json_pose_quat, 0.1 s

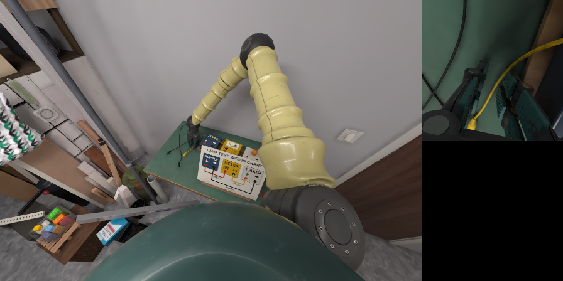R 733 -300 21, 12 4 -99, -89 -44 -12, 24. Base. Head -34 49. Camera 115 -44 814, 55 -36 -75, -55 -83 0
{"arm": {"position": [0.733, -0.300, 0.021], "rotation": [0.048, -0.849, 0.525, -0.038], "gripper": 0.024}, "base": [0.000, 0.000, 0.000], "head": [-0.586, 0.850]}

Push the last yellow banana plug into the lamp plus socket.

{"arm": {"position": [0.731, -0.296, 0.026]}, "head": [-0.584, 0.850]}
